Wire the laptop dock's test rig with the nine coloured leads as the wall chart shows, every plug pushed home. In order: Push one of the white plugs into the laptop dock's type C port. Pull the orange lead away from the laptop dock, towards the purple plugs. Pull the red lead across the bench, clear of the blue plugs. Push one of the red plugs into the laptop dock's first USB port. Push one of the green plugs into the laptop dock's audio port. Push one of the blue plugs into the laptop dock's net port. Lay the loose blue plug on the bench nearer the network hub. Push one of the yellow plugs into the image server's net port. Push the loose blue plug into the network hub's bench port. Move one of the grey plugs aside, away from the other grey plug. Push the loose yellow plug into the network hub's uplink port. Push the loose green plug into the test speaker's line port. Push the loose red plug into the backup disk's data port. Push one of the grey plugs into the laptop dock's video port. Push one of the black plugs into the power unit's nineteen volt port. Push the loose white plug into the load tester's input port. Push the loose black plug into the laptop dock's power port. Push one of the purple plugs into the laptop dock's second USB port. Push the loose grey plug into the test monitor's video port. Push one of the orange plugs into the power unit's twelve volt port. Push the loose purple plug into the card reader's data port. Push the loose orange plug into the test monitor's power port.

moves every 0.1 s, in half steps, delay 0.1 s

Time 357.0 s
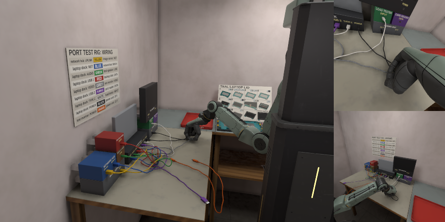C515 R540635562485596479436507577000t522546629i525563631m508552583r487550574e619602486

Rt501508496i501493496m500501497r500501497
R503500499499494502500t501506497i501494497m500500497r500501497
R503498497501484503500i501495497m500500497r500501497
R510496493501470503500m500501497
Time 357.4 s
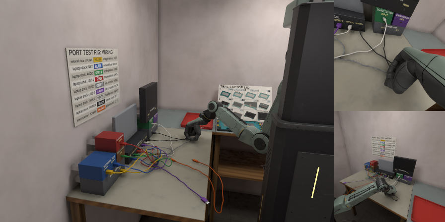C515 R540635561485596478432506573000t522546629i525563631m508553579r487551570e619602486

R514496489501456503500r500501498
R516494488501448503500m500500498
R516492488501442503500t501507497i501494496m500500499
R513494486501440503500t501508496i501493495
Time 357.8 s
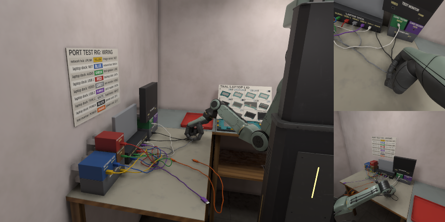C515 R544633558492597475409504542000t522546629i525563631m508554576r487552568e618601492

R508496486502440501500t501509496i502492495
R500498485503440499500t501510495i502491494
R495498487503440499500i502490494
R493500486502440501500t501510495
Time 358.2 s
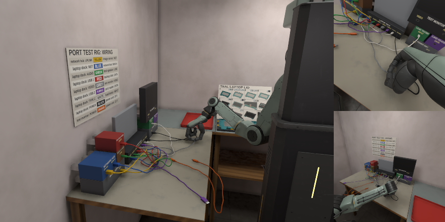C515 R545633555504597477400503497000t522546629i525564631m508554576r487552568e614597501

R491500485504440502500
R490500487504442500500t501508496i502492495
R489500491504442500500t501505498i501494497m500500501r500499501
R482504496504442502500i501495497m500499503r500499503
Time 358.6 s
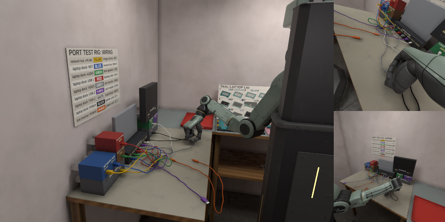C515 R543633552512598484412503453000t522546629i525564631m508554576r487551568e606591509

R477506503504446502500m500499504r500499503
R478508506501458503500t501506497i501494496
R483508504501470503500t501507497i501493496
R488510501502480501500
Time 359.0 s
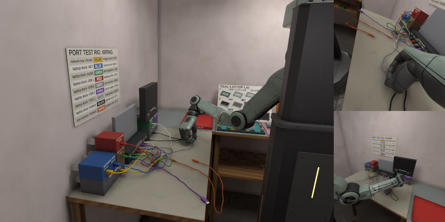C515 R539635553515598490432503427000t522546629i525564631m508553580r487550571e597583515

R494508504502490501500t501508496i502492495m500500499
R499504502502496501500m500500498r500500499
R499502502t501506497i501494496m500501497r500501498
Rt500504498i500495497
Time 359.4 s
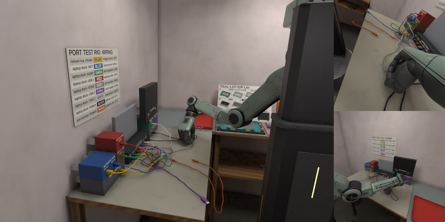C515 R538637554515599492436503423000t522547629i525564631m508554578r487551569e596582516

R500500500m499500500
Rm500499502r500499501
hold
Rt500501498i500499498m500500502r500499503
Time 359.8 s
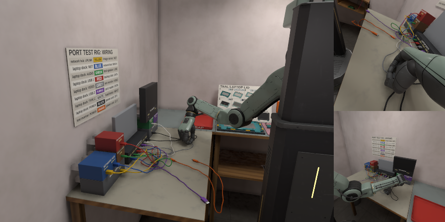C515 R538637554515599492436503424000t522546629i525564631m508553579r487550570e596582516

Rt500495499i499506499m500500502r500499506
Rt500492500i499511499m500500508r500498508
Rt500492501i499510500m500501506r500499506
Rm500501505r500500504
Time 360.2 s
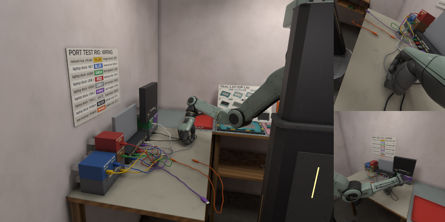C515 R538637554515599492436503424006t522539629i524574630m508553586r487548578e596582516

Rm500500503r500500502
Rm500499503
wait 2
R500498500500502500500
R500492500500508500500
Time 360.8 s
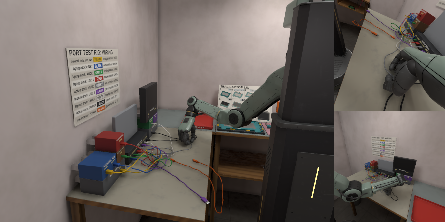C515 R538636554515599492435503424008t522537629i524575630m508552589r487548580e596582516

R502488501498516499500
R502484501498532499500
R502480501498548499500
R504480502498556499500
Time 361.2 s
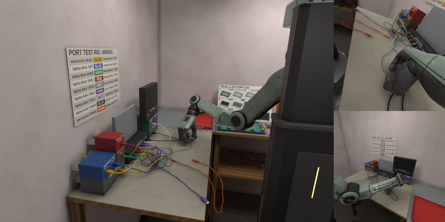C515 R538633554513598487419503442008t522537629i524575630m508552589r487548580e600586513

R502484501497560501500
R503488499497560501500
R503490499497558501500
R503490499497558501500
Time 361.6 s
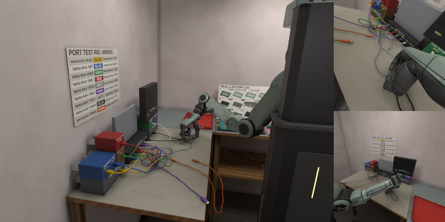C515 R538630554505598481401502483008t522537629i524575630m508552589r487548580e609594504

R505490498496560500500
R506492496496560500500
R504494495497558501500
R502494495497558501500
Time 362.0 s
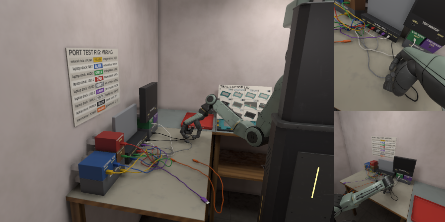C515 R539627553494597478406502534008t522537629i524575630m508552589r487548580e615600493

R504494495497558501500
R504496495497560501500
R503496493497560501500
R503496493497558503500
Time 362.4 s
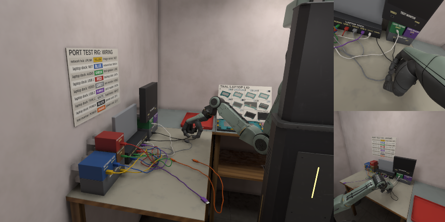C515 R539626552484597480427503569008t522537629i524575630m508552589r487548580e620603482

R503498493497558503500
R503498493497558503500
R503498493497558503500
R501500492498560504500
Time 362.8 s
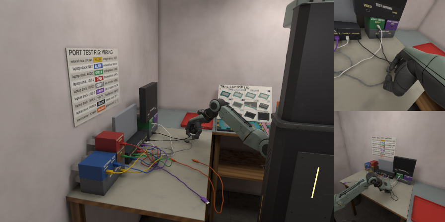C515 R539626551474596486464504593008t522537629i524575630m508552589r487548580e624605475

R501500492498560504500
R501500492498558505500
R501500492498558505500
R501502492498558505500
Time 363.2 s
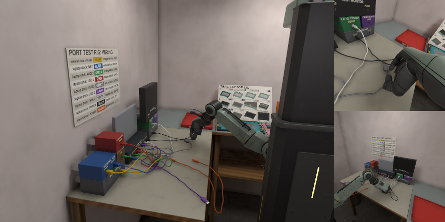C515 R540625550466594499510505599008t522537629i524575630m508552589r487548580e623605472

R500502491500558504500
R500504491500560504500
R499504493500560504500
R499506493500558504500
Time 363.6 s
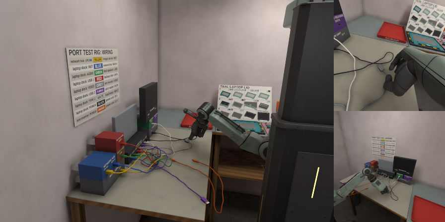C515 R540626549465592516552505585008t522537629i524575630m508552589r487548580e617604473

R499508493502556505500
R498510495502550505500
R497512497501538503500
R497514501499524502500
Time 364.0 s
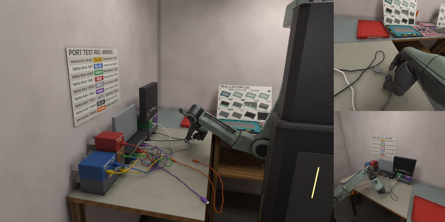C515 R540628548470590530580507560008t522537629i524575630m508552589r487548580e609602475

R497512503500512500500
R497506501498504499500
hold
hold
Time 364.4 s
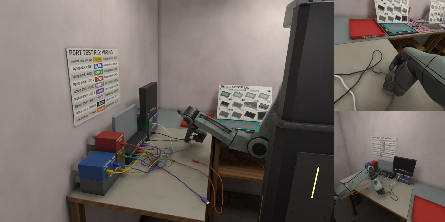C515 R539629549471591531583507556008t522537629i524575630m508552589r487548580e607602476

hold
R499502506
R496506514
R493512521
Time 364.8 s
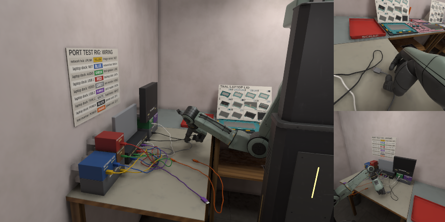C515 R539630550471591531583507556008t522537629i524575630m508552589r487548580e606601476

R491516526
R492520523
R495522517
R498520510
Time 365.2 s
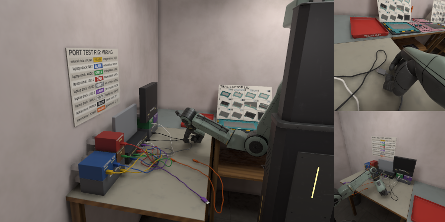C515 R537635555471591531583507556008t522537629i524575630m508552589r487548580e605601478

R498514504502500501500
R499510502
R500506500
hold
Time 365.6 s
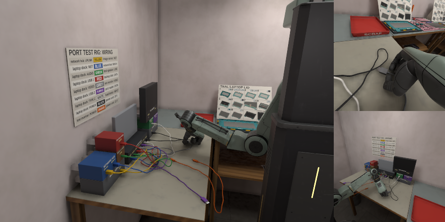C515 R537637556471590532583507556008t522537629i524575630m508552589r487548580e605601478

hold
Rt500502500i500499500
Rt500505500i500496501
hold
Ri500495500
Rt500502500i501494500
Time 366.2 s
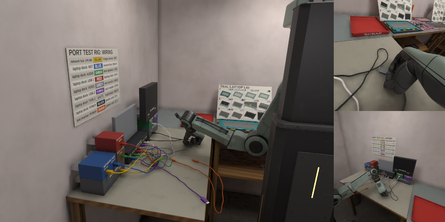C515 R537637556471590532583507556001t522542629i524572631m508552589r487548580e605601478

Rt500503500i501495500
Rt500503500i501495500
Rt500504500i500495500
Rt500504500
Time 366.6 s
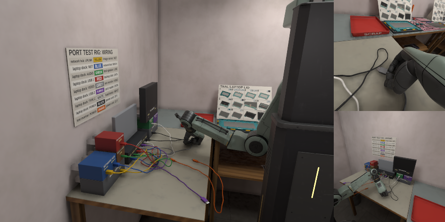C515 R537637556471590532583507556000t522545629i525565631m508552589r487548580e605601478

Rt500501499i500498499
Rt501504497i501495497m500500498r500500498
Rt501505497m500500497r500500497
Rm500500496r500500496
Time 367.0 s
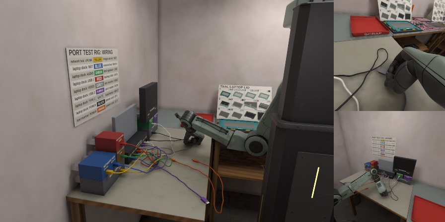C515 R537637556471590532583507556000t522545629i525564631m508553587r487548578e605601478

R500494500m500500497
R500488500m500500497r500501497
R500482500m500500496r500501497
R500476500i501495498r500500497
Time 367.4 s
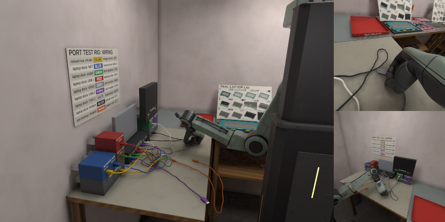C515 R537635556471590532583507556000t522546629i525564631m508553584r487549574e605600478

R500472500m500500496r500501497
R500472500i501495497m500500496r500501497
R500478500
R500486500m500501497r500501497
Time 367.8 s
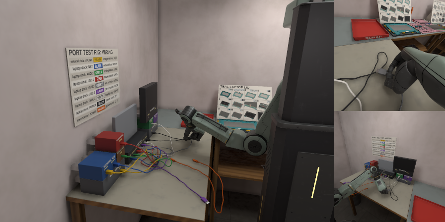C515 R537629555471590532583507556000t522545629i525564631m508553578r487550570e603600479

R500492500
hold
hold
hold
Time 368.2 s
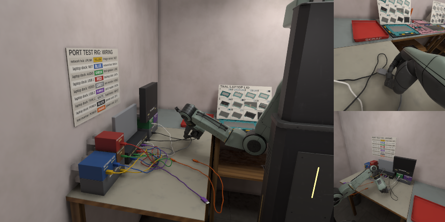C515 R537628555471590532583507556000t522545629i525564631m508554576r487551568e603600479

R495496507
R485488513
R470470528500496500500
R455450542500490500500
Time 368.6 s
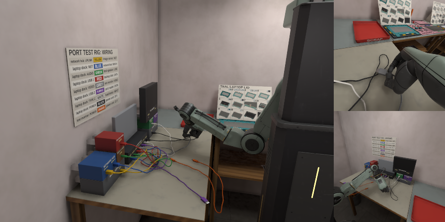C515 R532623560471590531581507558000t522545629i525564631m508554576r487551568e599598482

R447432551500484500500
R444422554500478500500
R441422555500476500500
R441428555500478500500t501506497i501494497
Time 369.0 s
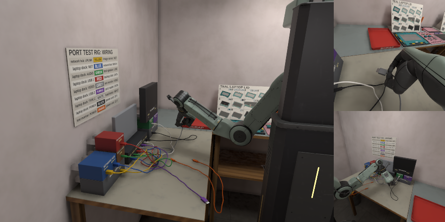C515 R519607572467591525571507570000t522545629i525564631m508554576r487551568e588590491

R446448548500486500500t501507496i502493496
R450468539502492501500t501508496i502492496r499501499
R457484518502492501500t501509496i501491495
R461490498504484502500t501510495i501490494
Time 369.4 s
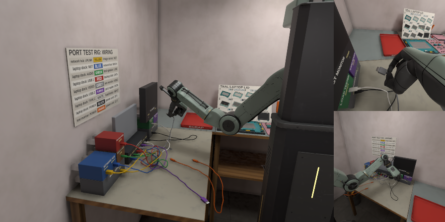C515 R509601579465591523566506575000t522545629i525563632m508554576r486552567e579582498

R455496474506470501500
R449498458505456502500i502491495
R447500451503452503500t501509496i501492495
R448500453501454507500t501510495i501491494
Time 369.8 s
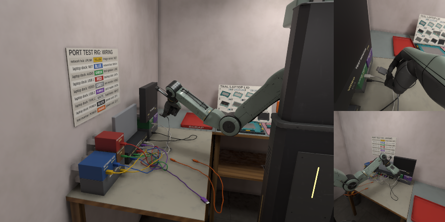C515 R496600569458590513538504592000t522546629i525564632m508554576r486552567e580585494

R457502468499468506500i502490494
R467504486498484504500t501511494
R477502497
R487502501499498502500t501508496i501492495m500500499
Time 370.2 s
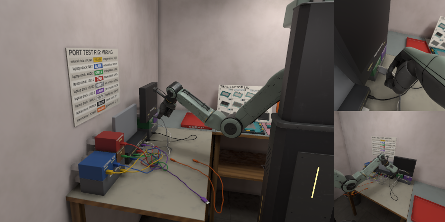C515 R490600566455589508527505596000t522546629i525564632m508554576r486552567e580585493

Rt501505497i501495496
hold
Ri501495497
R500500500
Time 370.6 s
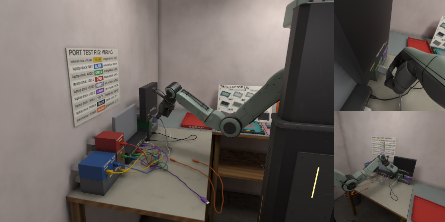C515 R489600566454589507527506596000t522545629i525564631m509554575r486552567e580585493

hold
R500500500494496493500
R500500500489494484500
R497498503487492481500t501506497i501494497m500500501
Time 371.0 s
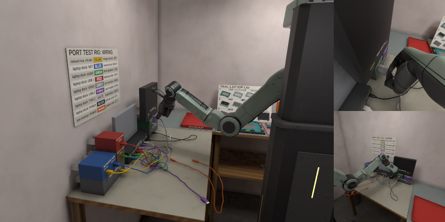C515 R489601566459591503525508597000t522545629i525564631m509554575r486552567e577582495

R493498506485492478500
R494498504489494484500
R497498501494496493500t501507496i501493496
Rt501506497i501494497
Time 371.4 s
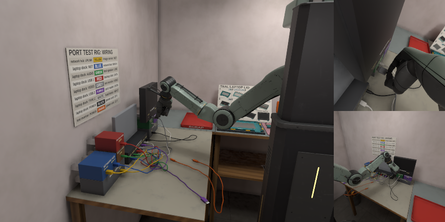C515 R489601566470595493521513597000t522545629i525564632m509554576r486552567e572576499

Ri501495497
hold
hold
R496502500498500499500
R493502501
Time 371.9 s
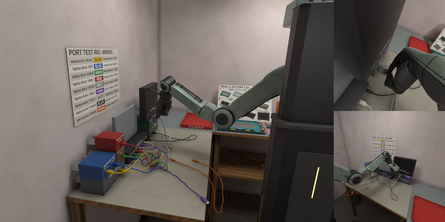C515 R489601566470595493521514597000t522545629i525564632m509554576r486552567e572576499

R490500502498500499500
R488500501
R486498502
R486500502
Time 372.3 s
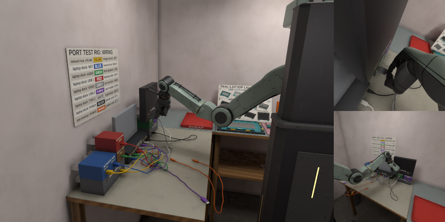C515 R486601567471595492521515597000t522545629i525564632m509554576r486552567e570574500

Ri501494497
Rt501507497i501493496
Rt502508496i502492495
Rt502509496i502491495
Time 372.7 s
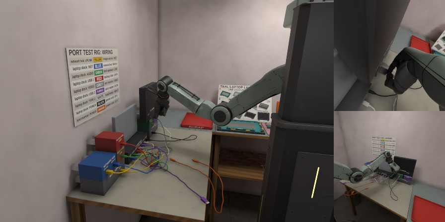C515 R485601567471595492522515597000t521546629i525564632m509554576r486552567e569573500

R496498500t502510495i502490494
R496498500500500504500i502489493
R496496500501500507500t502510494
R496496500501500512500
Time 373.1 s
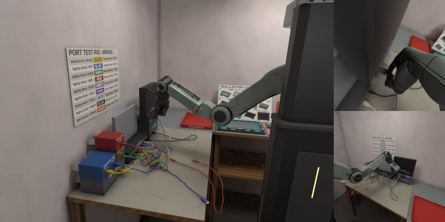C515 R485601567469595492522515596000t522546629i527564632m509554576r486552567e570574500

R495494498501500513500
R495496496500500509500
R495496496501498507500
hold
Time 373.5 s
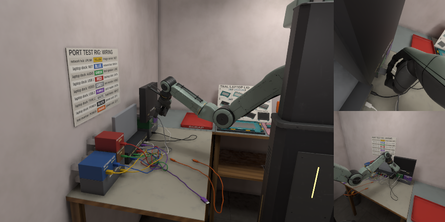C515 R485601567461592493521516596000t522546629i528565632m509554576r486552567e573577500

hold
R493498495497510501500t502513493i500486491r500500501
R494498493495518502500t503520488i501480485m500500501r500499501
R491498496497512501500t505523485i504477482
